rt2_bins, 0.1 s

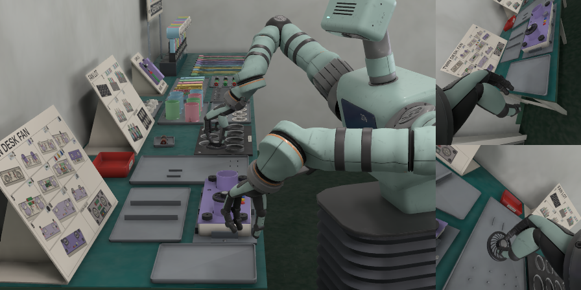R 421 -325 117, 0 0 -100, 83 -56 0, 10, tips 13 23 104, 13 53 105, 5 38 53. L 506 318 138, 0 1 -100, -58 82 0, 31, tips 13 -18 104, 20 -61 106, 5 -62 105. Base. Camera 782 1331 618, -21 -93 -29, -98 22 -1

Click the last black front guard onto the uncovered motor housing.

0 129 134 128 128 128 127 255 128 128 128 128 128 128 128 128 128 128 128 128 128 128 128 156 128 128 128 128 128 128 128 128 128 128 128 128
